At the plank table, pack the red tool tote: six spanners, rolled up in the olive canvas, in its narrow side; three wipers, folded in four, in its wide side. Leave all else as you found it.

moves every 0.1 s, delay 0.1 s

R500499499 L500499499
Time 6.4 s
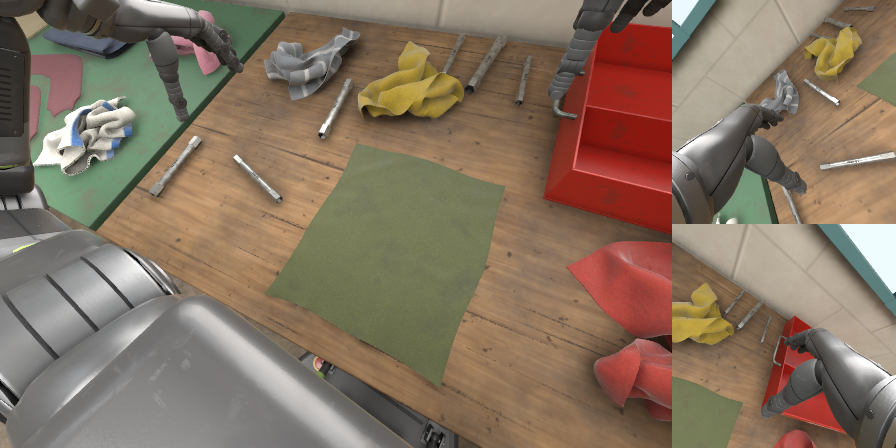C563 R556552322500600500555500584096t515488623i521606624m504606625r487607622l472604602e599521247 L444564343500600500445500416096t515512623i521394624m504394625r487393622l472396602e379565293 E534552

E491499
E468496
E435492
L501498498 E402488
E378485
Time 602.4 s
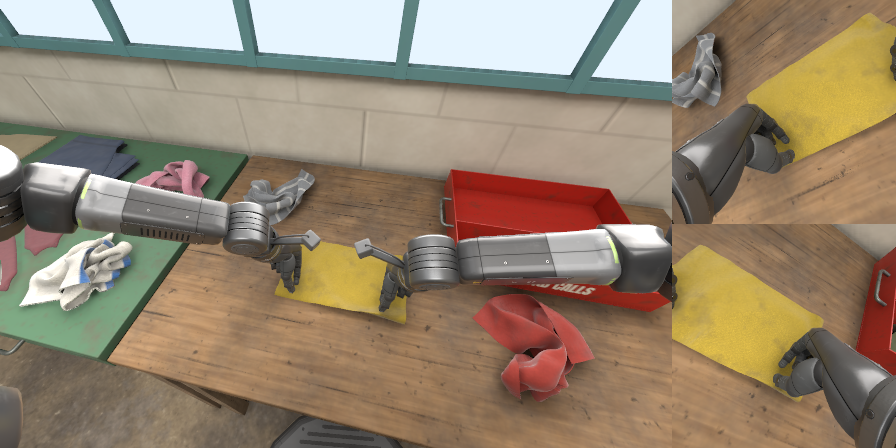C549 R526640318475593471522534591003t515533625i516560626m506544574r490540566l479539560e606565291 L476640329506593464478466409003t515467624i515440626m506456575r490460566l479461560e400550306 E504546

R502490501502509498500t500498500i499506500 L498489503502510499500t500502500i499497499
R503484501503514497500i499503500 L498484504503514498500i500498500
R503481501503517497500t500498500i500501500 L497481505504517498500t501503500i500498500
R504481502503518497500t500498500 L497481505504519498500
R503485503503517497500t500497500i500501500 L498484506504518498500t500502500i499497500e495489495
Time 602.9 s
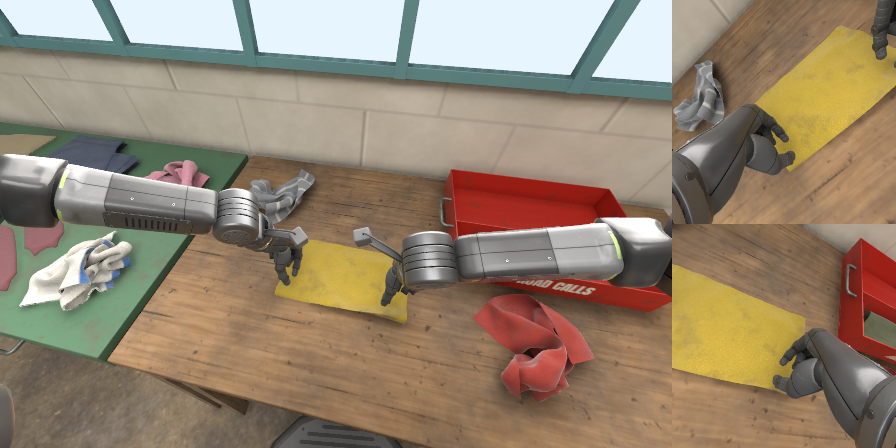C549 R527634319474595481543529585008t515531625i515564626m506544574r490540566l479539560e605563292 L475634331500595468457471415008t515470624i516437625m506456575r490460566l479461560e397546304 E504546

R503489506502517496500 L500489508504518498500e499491498
R503493510501518495500i500502500 L502493510504518497500t500502500
R503498512500517495500t501499500 L504498511504518497500
R503500512499517495500t501498500i500502500 L505500512504518497500t500503500i500498500
R503501513499518495500t500498500 L505500512504518497500t500502500
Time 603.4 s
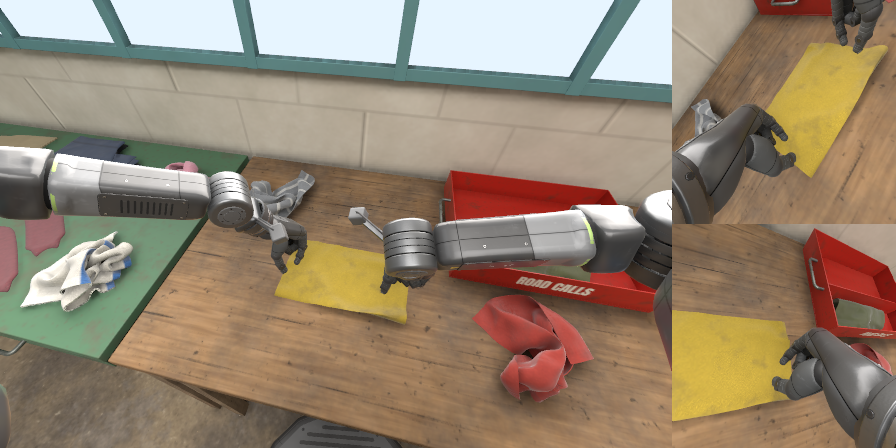C549 R529631324477597491570523568012t515528625i515566626m506544574r490540566l479539560e599563297 L475631337495597475430479432012t515472624i515435625m506456575r490460566l479461560e397544303 E504546

R502500513500518496500t500498500i500503500 L505500512504518497500t500502500i500497500
R502500512500517496500 L505500511504518497500
R502500512500517495500t500498500 L505500511504518497500t500502500i500497500
R503501513499517495500e483499509 L504500512504518497500
R503500513499517495500t500497500i500502500e481492510 L504500512504518497500t500502500i500498500
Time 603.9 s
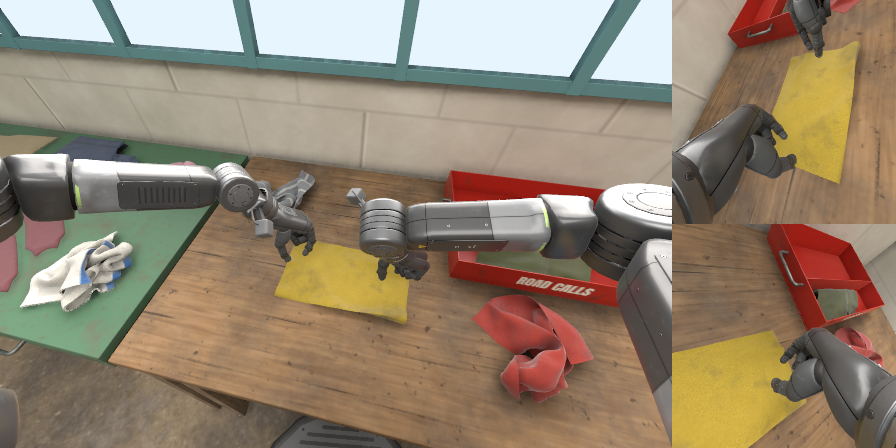C549 R530632332483598496589517542016t515525625i515568626m506544574r490540566l479539560e590564301 L478632344494598484411487457016t515475624i515431625m506456575r490460566l479461560e398550304 E504546

R503500513500517495500t500498500e480488510 L505500511504519497500t500502500
R502499513500517495500t500498500i499503500e478487509 L505499512504519497500t500503500i500498500
R503500513500518495500e478489508 L505501512504518497500t500502500
R503500513500518496500t500498500i499502500e478489507 L505500512504518497500t500502500i500498500
R503500513499517496500i500501500e476490507 L505501511504518497500
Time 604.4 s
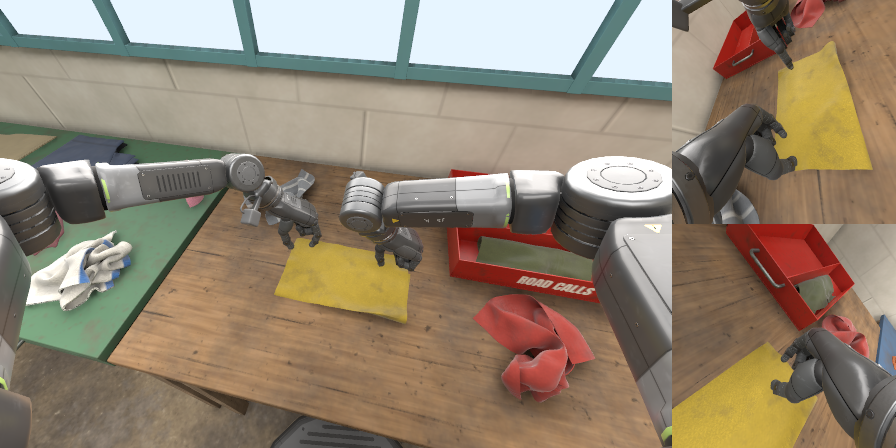C549 R532632339491600500599509511020t515523625i515571626m506544574r490540566l479539560e580558306 L480632351495600492401494487020t515478624i515429625m506456575r490460566l479461560e402557307 E504546

R502500514499517496500t500497500i500502500e476495506 L505500512504518497500t501502500i500498500
R502500514500517495500 L504500512504518497500
R503502512500515496500i500502500 L504501511503516497500t500502500i500498500
R503504510500512497500 L503504509503513498500
R502508506500508498500 L503508506502508499500
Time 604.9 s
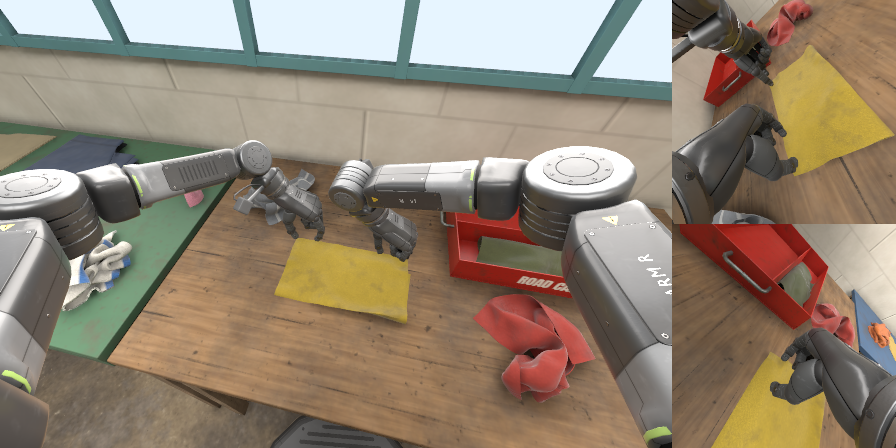C549 R534633346499600500598501482024t515520625i515574626m506544574r490540566l479539560e569557308 L483633357500600498402500518024t515480624i515426625m506456575r490460566l479461560e410564310 E504546

R502512503 L502511503501504500500
R502512501 L501512501
R501509501 L501509501e506503502
R500505500 L501506500
hold
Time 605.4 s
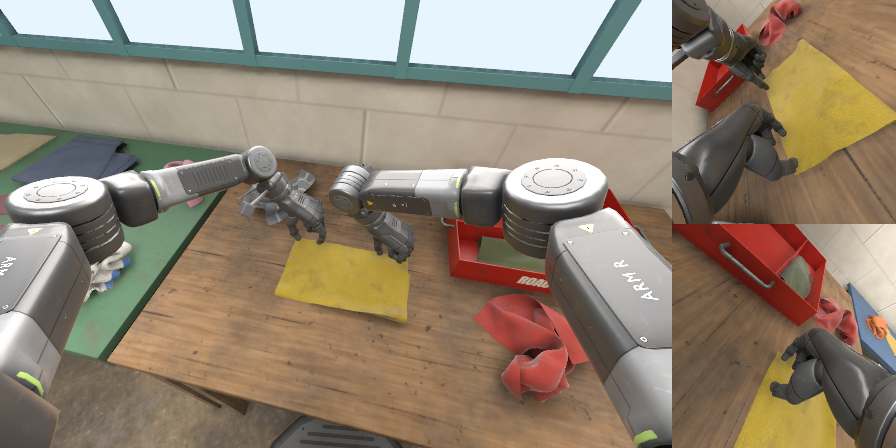C549 R534638348500600500597500477024t515520625i515574626m506544574r490540566l479539560e565561309 L483638359500600500403500523025t515480624i515426625m506456575r490460566l479461560e414568311 E504546

R501500499
hold
R501499499
hold
hold
L501498499
L502498499
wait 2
R501499499
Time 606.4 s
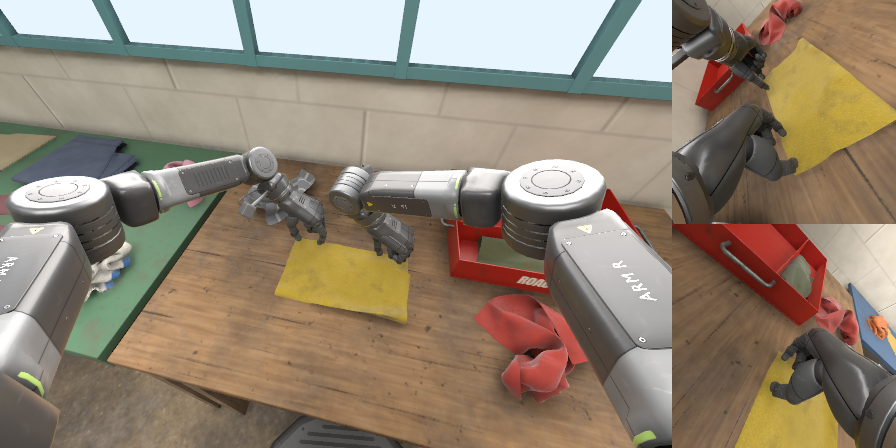C549 R534639348500600500597500477024t515520625i515574626m506544574r490540566l479539560e565562309 L483638359500600500403500523025t515481624i515426625m506456575r490460566l479461560e414568311 E504546

hold
L501500498
R501502499 L501503498
R501506498 L500506499
R501507498 L500506500
R500506499t500502500i500498500 L501505499t500498500i500502500
R499503499 L502503498t500496500
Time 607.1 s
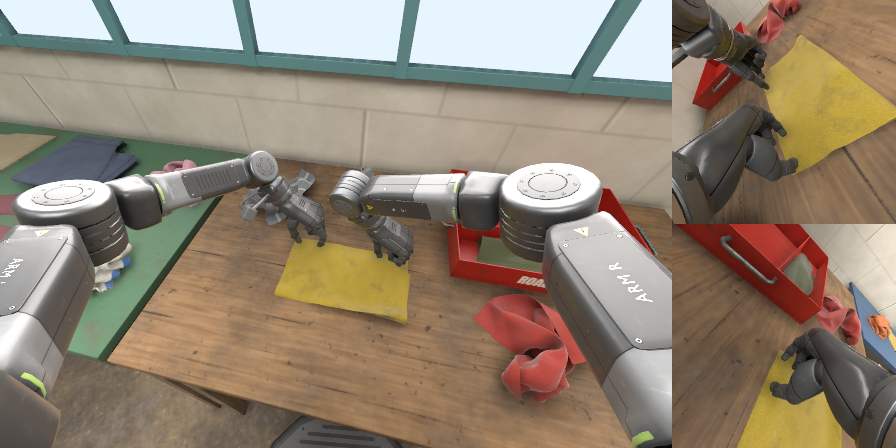C549 R534641348500600500597500477024t515520625i515574626m506544574r490540566l479539560e565563308 L483641359500600500403500523025t515480624i515426625m506456575r490460566l479461560e415569311 E504546

R498502498t500504500i500496500 L502501498t501488498i501510498m500500497r500500498l500500498
R498502498t501507499i501492499 L503501498t500497500i500503500m500501500r500500501l501500500
R497502498t501517496i502482496m500500497r500500497l500500498 L503500497t500494499i500506499m500501500r500499500
R497502498t503527491i504473491l501500497 L503500497t501485496i502515497m500500498r500499498l500499498
R498501498t502526491i503476491m500500497r500500497 L503500497t502474491i503525492m500500497r500500497l500500497
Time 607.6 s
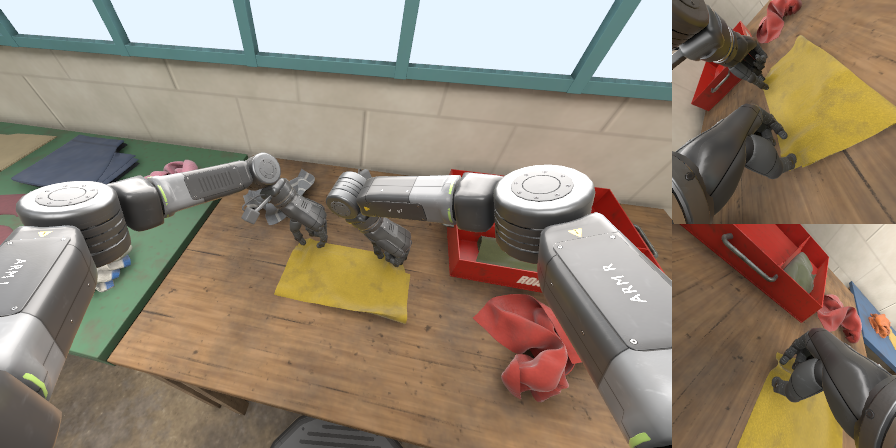C549 R533642348500600500597500477006t515531623i516561623m506544573r490540565l478539559e564563309 L485642359500600500403500523013t515473623i516432624m506457574r490460566l479461559e415570311 E504546

R498499498m500500497r500500497l501501497 L504499497t502477492i503522492m500500497r500500497l501500497
R498498497t501515494i502487495m500500497r500500497 L503498497t501485495i502515494m500500497r500500497l501499498
R497498498t502516494m500500497r500500497l500500498 L503499497i503515494m500500497r500500497l501499498
R497498498t502517494i503485494m500500497r500500497l500500498 L503499497t502485494i503516493m500500497r500500497l500500498
R497499498t502518493i503484493m500500497l500500498 L504499497t502484494i503518493m500500497r500500497l500500498
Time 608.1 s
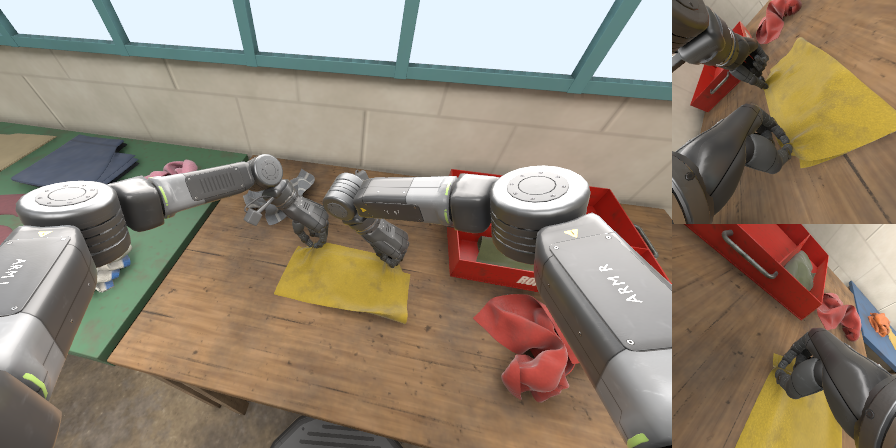C549 R531642347500600500597500477000t516540621i517554622m506544568r490540560l479540555e562564309 L486642358500600500403500523000t516458620i517444623m507457568r490459561l479460555e415569311 E504546

R497499498t502519492i503482492m500500497r500501497l500501498 L504499497m500500497l500500498
R497499499m500500497l500501498 Lt502483493i504520492m500500497r500499497l500499498
R498499499 L503499498t502482492i504521491l500499498
R498499498t503520492i504481492m500501498r499501499l500501499 L504499497t502481492m500499498
R498499498 L504500497t502480492i504521490r499499499l500499499
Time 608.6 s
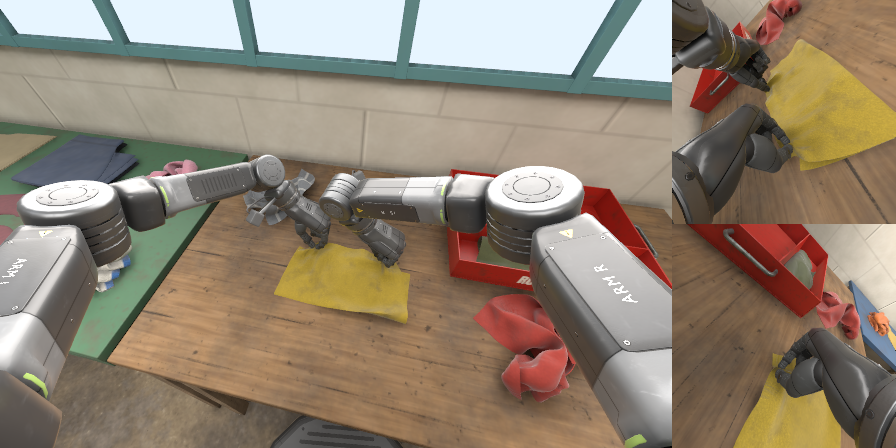C549 R529642347500600500597500477000t516540622i517554623m506544564r490541557l478541552e561564309 L487641357500600500403500523000t516459621i516445624m507457564r490459557l479459552e416569311 E504546

Ri504480491r500502499 Lm500499499
Rt503522490i504479490 Lt502479491i504522489r499498499
Li504523489
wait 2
R500496497 L500496497
R499492495 L500492496
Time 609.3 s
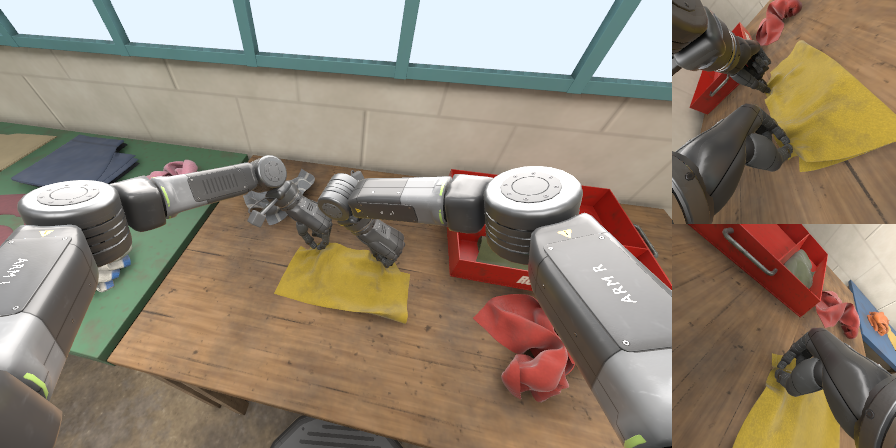C549 R529642346500600500597500477000t516540622i517554623m506545563r490543556l478542551e561564309 L488641356500600500403500523000t516458622i516444624m507455563r490457556l478458551e416569312 E504546

R499486493 L499487495
R499483491 L499483493t502479490e492488499
R499481490 L499481492e492486499
R499482490 L499481492
R499483489499500500500e502485501 L499482491499500500500
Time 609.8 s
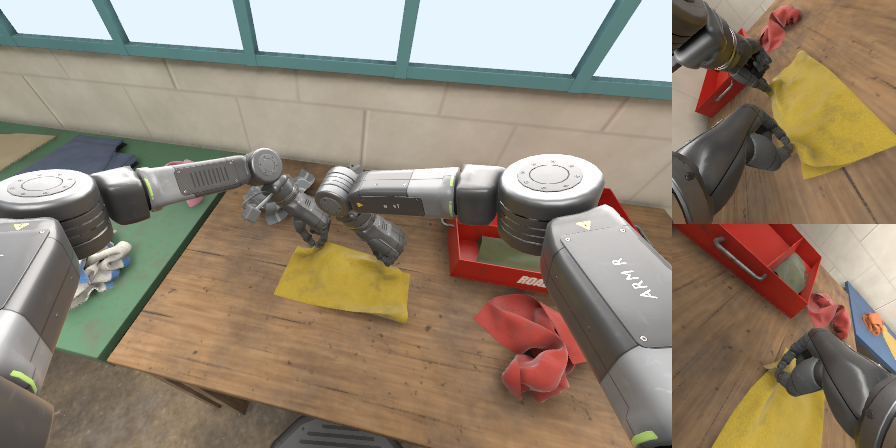C549 R528634343500600500597500477000t516540622i517554623m506545563r490543556l478542551e563560309 L487634353500600500403500523000t516458622i516444624m507455563r490457556l478458551e412565311 E504546

R498484487498500500500e500482501 L498483490498500500500
R497485485496500501500e499484501 L498485488496500501500
R497486483495500501500e500485500 L498486487495500501500
R498486483495501501500e499484500 L498486486495500501500
R497486483495501501500 L498486486495500501500
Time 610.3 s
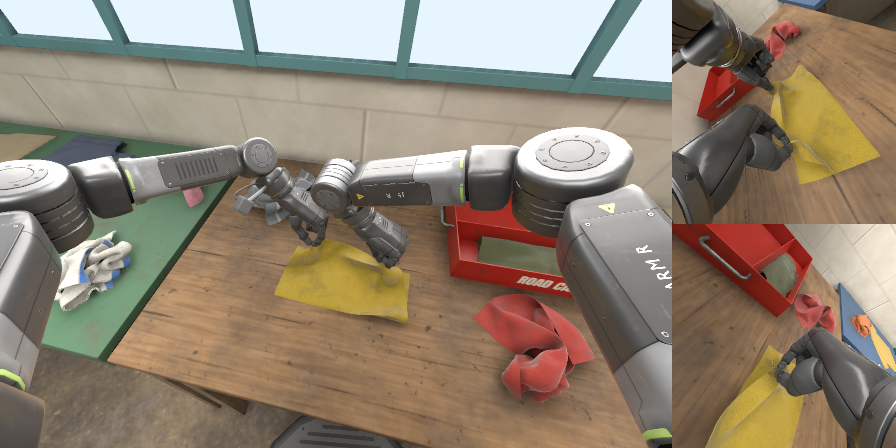C549 R526627335499600495597500477000t516540622i517554623m506545563r490543556l478542551e565552309 L486627348499600494403500523000t516458622i516444624m507455563r490457556l478458551e408560310 E504546

R497486483495500501500 L498486486496500501500
R497486483495500501500e501488499 L498487486496500501500
R497486483496500501500e498483499 L498486486495500501500
R497487483496500501500e498486499 L498486487495500501500
R498489486496500501500 L498488489496500501500
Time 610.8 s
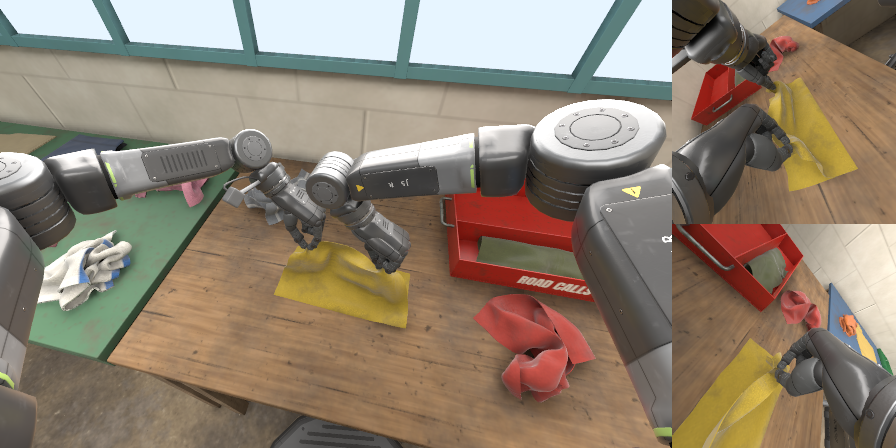C549 R524620327497599487597500477000t516540622i517554623m506545563r490543556l478542551e565544309 L484620341497599486403500523000t516458622i516444624m507455563r490457556l478458551e405557308 E504546

R499492490497500501500 L499492492497500501500
R500496494498500501500 L500496495
hold
hold
hold
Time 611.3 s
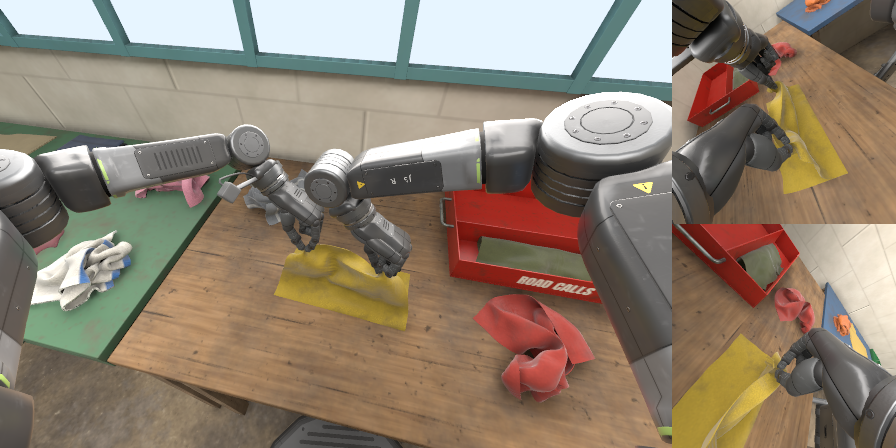C549 R523617323496598483597500477000t516540622i517554623m506545563r490543556l478542551e566542308 L484617338496598483403500523000t516458622i516444624m507455563r490457556l478458551e404555308 E504546

hold
hold
R501500499
hold
hold
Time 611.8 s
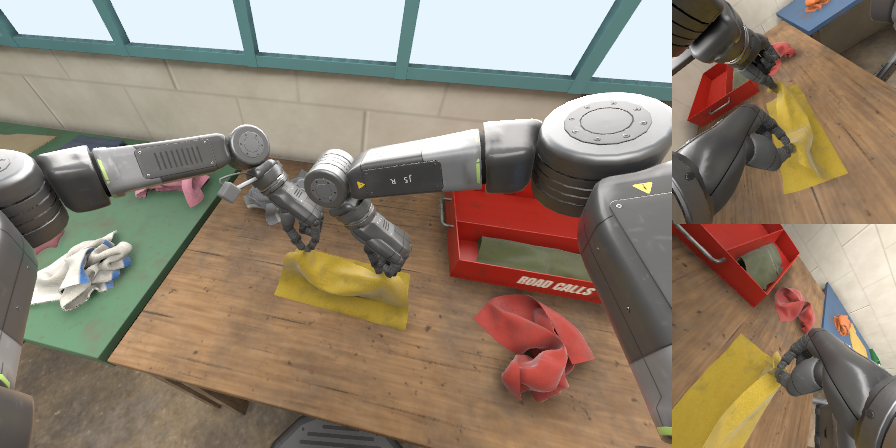C549 R523618323496598483597500477000t516540622i517554623m506545563r490543556l478542551e566542308 L484617338496598483403500523000t516458622i516444624m507455563r490457556l478458551e404555308 E504546

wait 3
R500496495 L500496495
R500492491 L499492491
R499487487e499485498 L498488488
R498484484e498478497 L498485485
R498482483e498480496 L497484483
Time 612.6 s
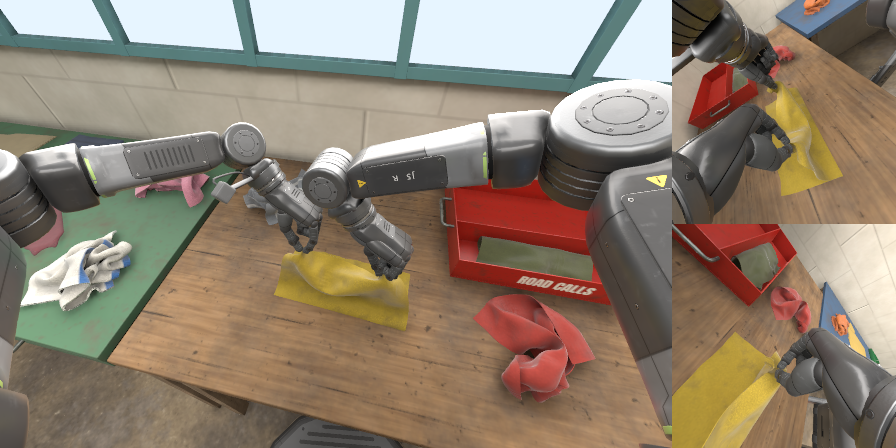C549 R523614320496598483597500477000t516540622i517554623m506545563r490543556l478542551e566539308 L483614335496598483403500523000t516458622i516444624m507455563r490457556l478458551e402554306 E504546

R498482482 L497484483
R498483482 L497486483
R498486483 L498488483
R498493483 L498493484
R498501482 L497499484e492497494
